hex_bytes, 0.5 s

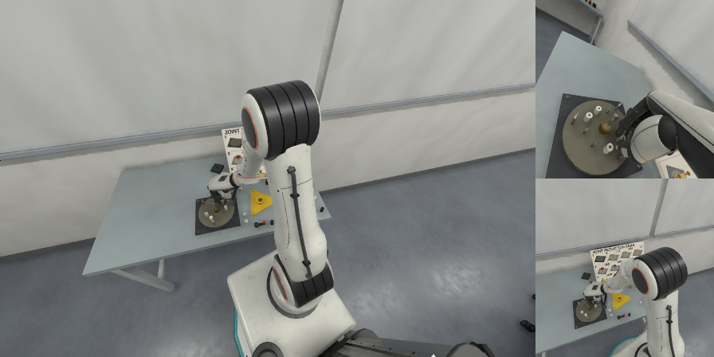R -221 751 479, -7 100 2, -92 -7 38, 3, tips 20 54 177, 34 78 178, 9 80 178, -14 61 80, -31 59 72. Camera 804, 0 77 64, 100 0 0

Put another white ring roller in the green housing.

7F87FD85D800800800FFF800800800800800800800800800800800800800800800
